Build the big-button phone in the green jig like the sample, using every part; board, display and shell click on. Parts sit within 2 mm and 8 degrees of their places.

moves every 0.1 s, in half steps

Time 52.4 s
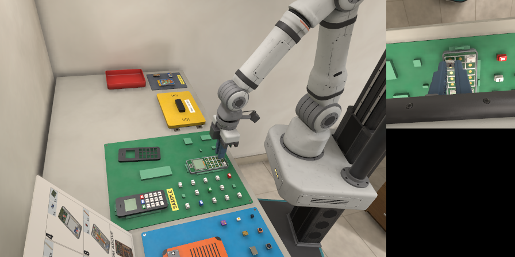C538 R536658412499600500530501404011e594528432

R502512502500500500500
R500510498
R498506498
hold
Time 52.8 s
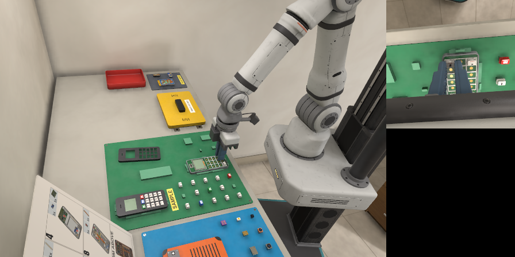C538 R536660412499600500530501404011e592528431

hold
R500500500
hold
R500500500500500500510
R500500500500500500505
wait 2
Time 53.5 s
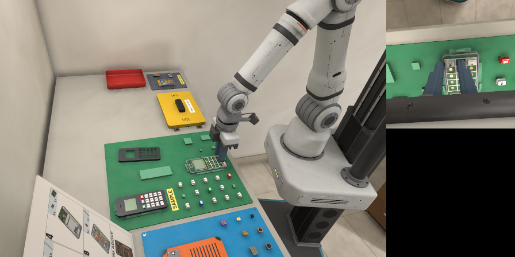C538 R536660412499600500530500404021e592528431

R500496500
R500486498
R489484486500500500504
R470492465
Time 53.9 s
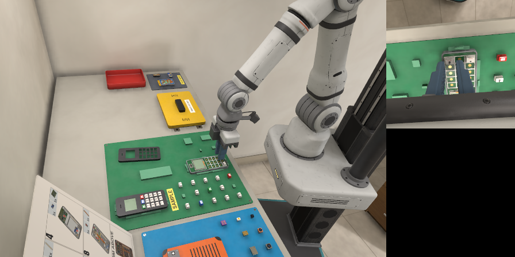C538 R536658411498600500530500404019e593528432

R451500442
R436502423
R430502415
R428502413
